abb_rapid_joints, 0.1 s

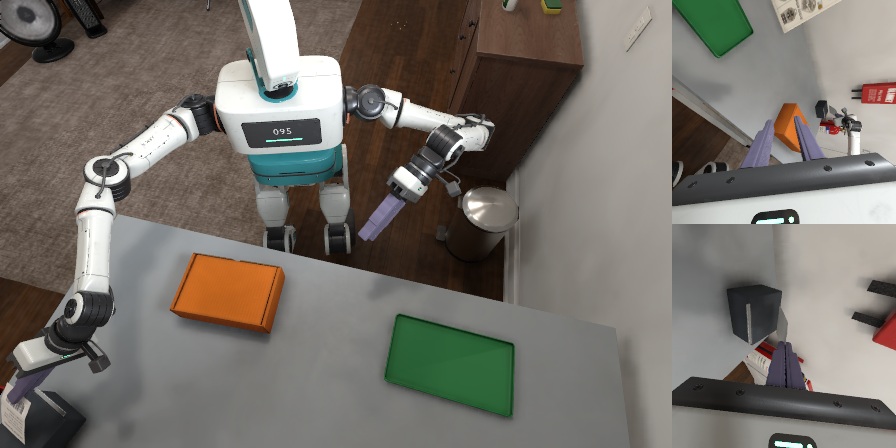R joints 107 30 -119 46 -125 68 -20, 740 -532 173, 48 -73 -49, 43 -28 86, 0. L joints 51 72 -18 124 104 -69 -92, 451 199 216, 51 -65 -56, 38 -42 83, 38. Torso joints 213. Base. Camera 824 123 934, -49 0 -87, 6 100 -3
T_ROB_R: MoveAbsJ [107.1,30.2,-119.3,45.5,-125.3,68.4,-19.9], vmax, fine, tool0;
T_ROB_R: g_MoveTo 0.3;
T_ROB_L: MoveAbsJ [50.6,72.3,-17.6,123.8,104.4,-69.0,-91.6], vmax, fine, tool0;
T_ROB_L: g_MoveTo 38.0;
Set_torso [212.8];
Set_base [0.0,0.0,0.0];

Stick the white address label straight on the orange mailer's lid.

T_ROB_R: MoveAbsJ [111.6,34.9,-120.2,61.9,-127.8,74.3,-13.2], vmax, fine, tool0;
T_ROB_R: g_MoveTo 0.9;
T_ROB_L: MoveAbsJ [55.1,65.6,-22.0,122.6,100.7,-71.7,-92.0], vmax, fine, tool0;
T_ROB_L: g_MoveTo 30.0;
